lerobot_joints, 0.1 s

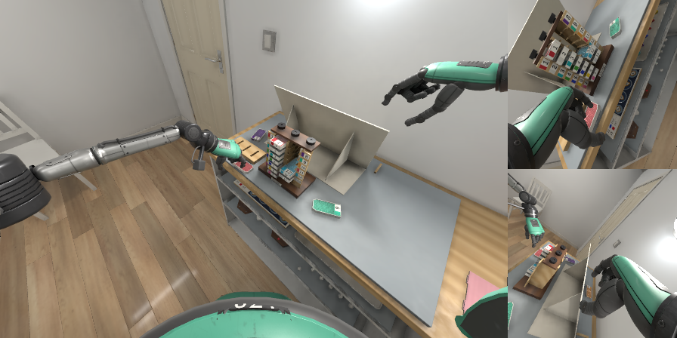R joints 24 102 -17 107 136 -42 -41, 473 -345 341, 28 22 -94, 72 60 35, 35, tips 15 12 124, 15 81 125, 7 44 74, -10 40 66, -21 39 60. L joints 73 42 -85 89 91 -44 -42, 532 81 81, 19 3 -98, -22 98 -1, 37, tips 15 -11 125, 15 -82 126, 6 -43 74, -10 -40 66, -21 -39 60. Torso joints 336. Base. Head 0 45. Camera 99 0 543, 68 0 -74, 0 -100 0
{"right_j1.pos": 24.3, "right_j2.pos": 102.2, "right_j3.pos": -16.5, "right_j4.pos": 107.1, "right_j5.pos": 135.8, "right_j6.pos": -42.5, "right_j7.pos": -41.4, "right_grip.pos": 37, "right_thumb_x.pos": 15.4, "right_thumb_y.pos": 12.3, "right_thumb_z.pos": 124.2, "right_index_x.pos": 15.0, "right_index_y.pos": 81.2, "right_index_z.pos": 125.2, "right_middle_x.pos": 6.6, "right_middle_y.pos": 43.7, "right_middle_z.pos": 74.3, "right_ring_x.pos": -9.9, "right_ring_y.pos": 40.3, "right_ring_z.pos": 65.7, "right_little_x.pos": -21.1, "right_little_y.pos": 39.3, "right_little_z.pos": 59.5, "left_j1.pos": 72.9, "left_j2.pos": 42.3, "left_j3.pos": -85.4, "left_j4.pos": 88.6, "left_j5.pos": 90.8, "left_j6.pos": -44.3, "left_j7.pos": -41.7, "left_grip.pos": 38, "left_thumb_x.pos": 14.7, "left_thumb_y.pos": -11.1, "left_thumb_z.pos": 124.6, "left_index_x.pos": 14.8, "left_index_y.pos": -82.5, "left_index_z.pos": 125.5, "left_middle_x.pos": 6.4, "left_middle_y.pos": -43.3, "left_middle_z.pos": 74.0, "left_ring_x.pos": -9.6, "left_ring_y.pos": -40.3, "left_ring_z.pos": 65.8, "left_little_x.pos": -20.6, "left_little_y.pos": -39.1, "left_little_z.pos": 59.6, "t1.pos": 336.5, "forward.pos": 0.0, "left.pos": 0.0, "turn_left.pos": 0.0, "pan.pos": 0.0, "tilt.pos": 45.0}

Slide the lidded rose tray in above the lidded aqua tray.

{"right_j1.pos": 24.2, "right_j2.pos": 102.1, "right_j3.pos": -16.5, "right_j4.pos": 107.0, "right_j5.pos": 135.8, "right_j6.pos": -42.5, "right_j7.pos": -41.4, "right_grip.pos": 37, "right_thumb_x.pos": 15.3, "right_thumb_y.pos": 12.4, "right_thumb_z.pos": 124.2, "right_index_x.pos": 15.0, "right_index_y.pos": 81.5, "right_index_z.pos": 125.3, "right_middle_x.pos": 6.6, "right_middle_y.pos": 43.7, "right_middle_z.pos": 73.6, "right_ring_x.pos": -10.0, "right_ring_y.pos": 40.3, "right_ring_z.pos": 65.5, "right_little_x.pos": -21.1, "right_little_y.pos": 39.0, "right_little_z.pos": 59.6, "left_j1.pos": 72.7, "left_j2.pos": 39.8, "left_j3.pos": -83.8, "left_j4.pos": 79.6, "left_j5.pos": 94.5, "left_j6.pos": -46.9, "left_j7.pos": -36.6, "left_grip.pos": 39, "left_thumb_x.pos": 14.7, "left_thumb_y.pos": -11.0, "left_thumb_z.pos": 124.5, "left_index_x.pos": 14.9, "left_index_y.pos": -82.4, "left_index_z.pos": 125.6, "left_middle_x.pos": 6.4, "left_middle_y.pos": -43.5, "left_middle_z.pos": 73.8, "left_ring_x.pos": -9.6, "left_ring_y.pos": -40.3, "left_ring_z.pos": 65.8, "left_little_x.pos": -20.4, "left_little_y.pos": -39.1, "left_little_z.pos": 59.7, "t1.pos": 336.5, "forward.pos": 0.0, "left.pos": 0.0, "turn_left.pos": 0.0, "pan.pos": 0.0, "tilt.pos": 45.0}
